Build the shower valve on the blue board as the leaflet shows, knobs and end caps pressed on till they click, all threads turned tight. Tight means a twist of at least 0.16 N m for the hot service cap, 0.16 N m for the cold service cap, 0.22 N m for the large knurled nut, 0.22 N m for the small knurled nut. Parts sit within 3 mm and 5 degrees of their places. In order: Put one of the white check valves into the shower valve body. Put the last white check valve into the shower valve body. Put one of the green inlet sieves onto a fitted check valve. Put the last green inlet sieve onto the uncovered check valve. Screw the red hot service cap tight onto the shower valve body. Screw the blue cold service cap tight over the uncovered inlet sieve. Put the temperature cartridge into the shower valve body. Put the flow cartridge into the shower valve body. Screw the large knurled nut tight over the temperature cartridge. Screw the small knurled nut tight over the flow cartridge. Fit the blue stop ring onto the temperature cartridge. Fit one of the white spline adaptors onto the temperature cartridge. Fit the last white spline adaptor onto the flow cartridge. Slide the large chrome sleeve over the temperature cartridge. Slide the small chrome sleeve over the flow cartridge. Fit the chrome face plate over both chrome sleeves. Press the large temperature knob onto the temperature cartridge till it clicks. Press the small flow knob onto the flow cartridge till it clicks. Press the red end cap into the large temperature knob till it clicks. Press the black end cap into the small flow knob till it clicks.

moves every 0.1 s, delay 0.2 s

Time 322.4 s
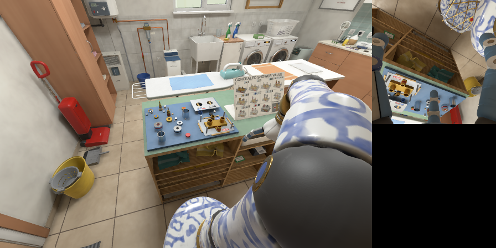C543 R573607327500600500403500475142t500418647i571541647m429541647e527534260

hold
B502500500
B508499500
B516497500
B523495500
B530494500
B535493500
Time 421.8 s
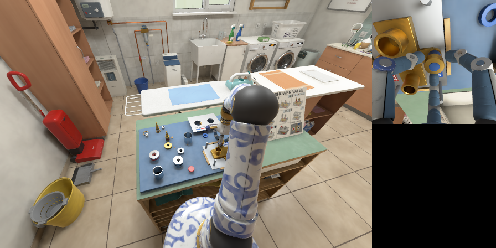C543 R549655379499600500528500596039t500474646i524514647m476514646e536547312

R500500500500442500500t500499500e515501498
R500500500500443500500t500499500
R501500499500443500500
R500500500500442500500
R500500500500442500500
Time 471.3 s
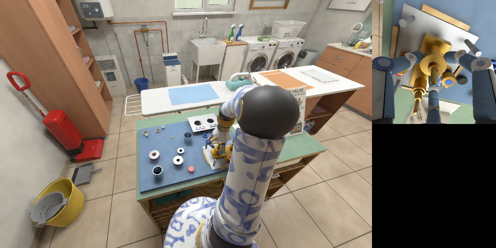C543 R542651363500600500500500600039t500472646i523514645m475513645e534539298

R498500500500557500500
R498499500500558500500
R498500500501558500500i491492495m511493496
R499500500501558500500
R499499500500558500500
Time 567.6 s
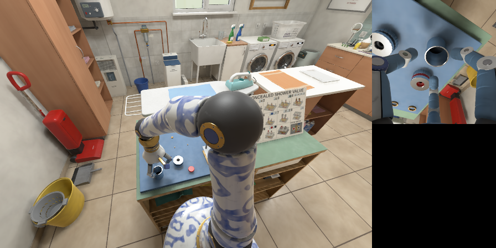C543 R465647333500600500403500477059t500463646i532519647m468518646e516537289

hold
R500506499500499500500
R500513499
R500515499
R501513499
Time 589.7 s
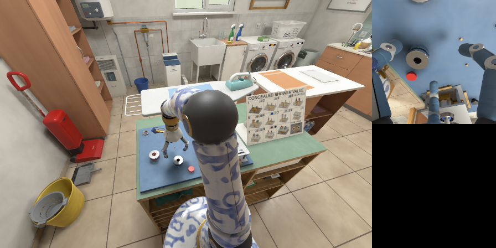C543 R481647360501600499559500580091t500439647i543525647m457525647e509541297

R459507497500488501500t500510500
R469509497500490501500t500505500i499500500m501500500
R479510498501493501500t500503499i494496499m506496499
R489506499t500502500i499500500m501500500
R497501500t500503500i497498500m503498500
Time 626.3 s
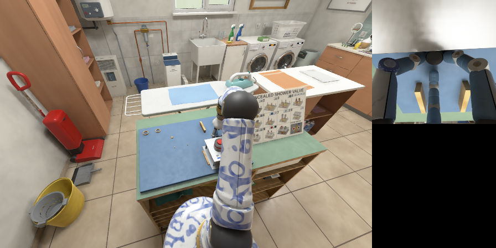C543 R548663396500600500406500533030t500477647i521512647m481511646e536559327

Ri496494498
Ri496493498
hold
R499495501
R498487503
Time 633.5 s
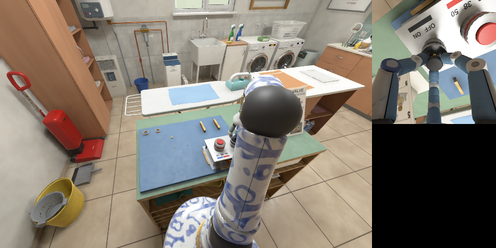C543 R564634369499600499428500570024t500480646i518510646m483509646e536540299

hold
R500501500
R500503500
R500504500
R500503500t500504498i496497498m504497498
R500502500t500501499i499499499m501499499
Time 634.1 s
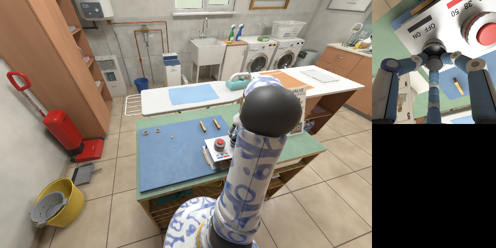C543 R564635369499600499428500570024t500480646i518510646m483509646e536540300

Rt500499500i500501500m499500500
Rt500499500i501501500m499501500
Rt500498500i501501500m498502500
Rt500497500i502501500m497502500
Rt500495500i504502500m494503500
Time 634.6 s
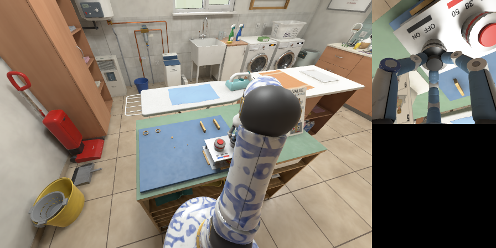C543 R564636369499600499428500570026t500479646i519511646m483509646e536540300

Rt500494500m494504500
Rt500495500i503502500m494504501
Rt500498500
Rt500501501i502502501m499501501
Rt500501500m501499500
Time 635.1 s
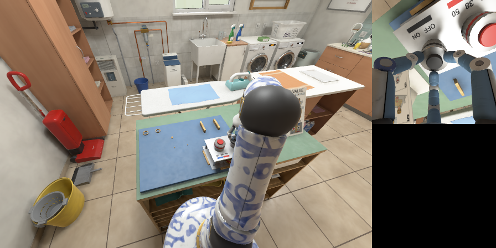C543 R564636369499600499428500570038t500472646i523513646m476514646e536540300

Rt500501500m502499500
Ri502501501
hold
R500500500t500502500i499499501m502499500
R500498500t500503499i496498499m504497498
R500496500501500500500t500508497i490494496m510494496
R500494500t500512496i484491493m516491493
R499492499t500511496i486492494m514492494
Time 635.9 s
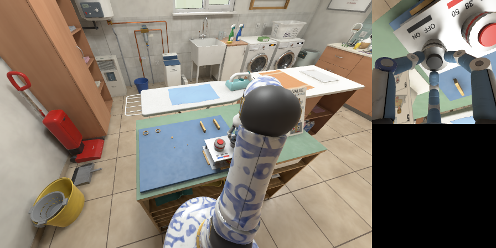C543 R564636369499600499428500570035t500475646i523513647m478513646e536540300

R499495500500500499500t500495502i506503503m494504503
Rt500491504
hold
Rt500500501i501501502m499500502
Rt500508500i493496501m507496501
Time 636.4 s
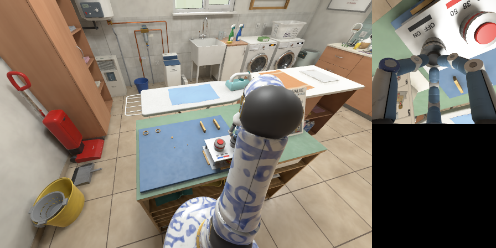C543 R564633369500600500428500570022t500479645i516509645m485509644e536540298

Rt500505500i497498500m503498500
Rt500507497i492496496m507496496
Rt500501500i498499500m502499500
Rt500503501i497499501m502499501
hold
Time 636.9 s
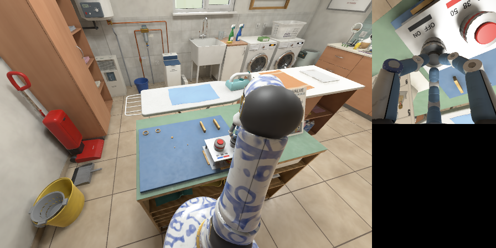C543 R564633369500600500428500570014t500485645i513507645m487508645e536540298

Rt500503501i498499501m502499501
Rt500508497i490494495m510494495
Rt500502500i499499500m502499500
hold
R500501500
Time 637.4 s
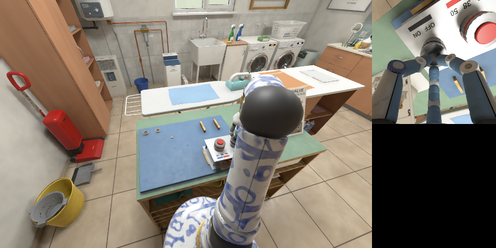C543 R564633369500600500428500570008t500488646i510506646m490506646e536540298

R500503500
R500506500
R500508500t500499500
R500510500
R500510500m499500500
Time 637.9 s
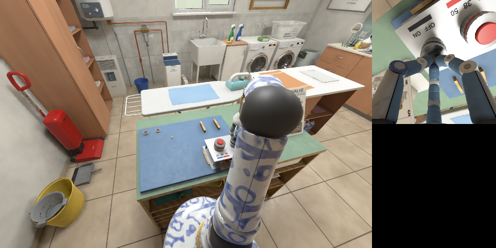C543 R564634369500600501428500570007t500489647i510506646m490506646e536540299

R500510500
Rm499500501
R500506500
R500502500
R500498500t500503499i496498498m504498498
R500494500t500505497i493496496m507496496
R500494500t500499500i501500500m499501500
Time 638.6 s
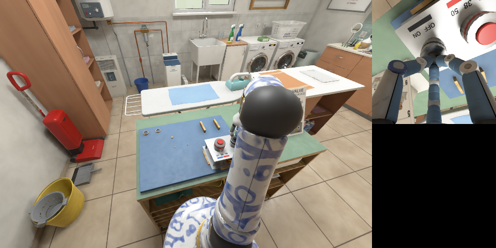C543 R564634369500600500428500570007t500488646i510506646m490506646e536540299

Ri503502502m497502502
Rt500497502
hold
hold
R502490496500495500500t500496500i504502500m496502500
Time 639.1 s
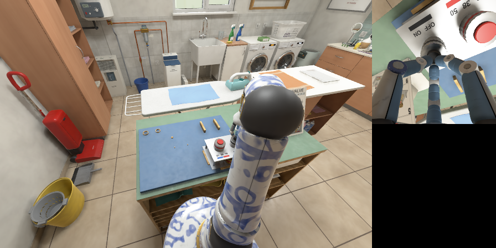C543 R564632369500600500428500570008t500488646i510506646m490506646e536540298

R506479490500489500500t500491500i509505500m491505500
R512472481500482500500t500486500i513507500m487507500
R516470474500476500500t500483500i515509500m484509500
R518468469499473500500t500483500i516509500m484509500
R519468467499473500500t500488500
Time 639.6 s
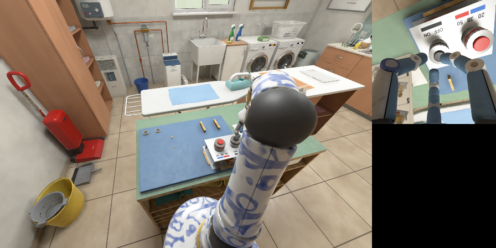C543 R568623363500600501415500553029t500477647i519511646m481511646e536538292

R520469468499473500500
R520469468499473500500
R519470468499473500500
R518471469499474500500
R515476476499479501500
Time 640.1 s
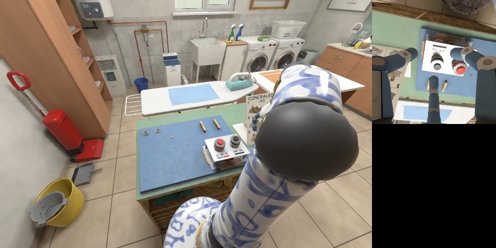C543 R579605345500600501400500503059t500462647i533519646m467519647e534534278

R511483483499486501500
R505492491499493500500
hold
R500500500
hold
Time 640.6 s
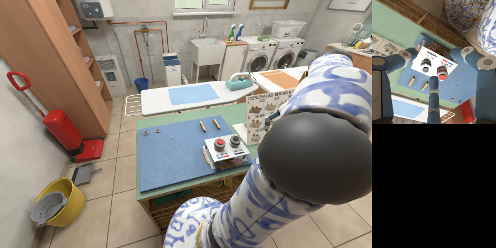C543 R585595335500600500403500475060t500462647i533519646m467519647e533534272

hold
hold
hold
hold
hold
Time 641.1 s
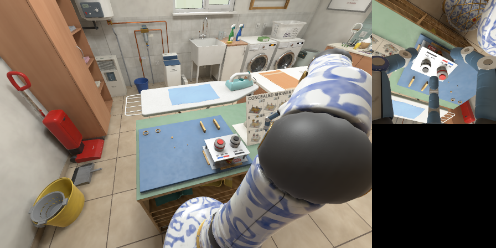C543 R585595335500600500403500475060t500462647i533519646m467519647e533534272

hold
hold
hold
hold
hold
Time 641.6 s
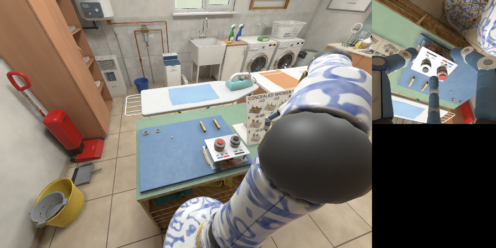C543 R585595335500600500403500475060t500462647i533519646m467519647e533534272

done
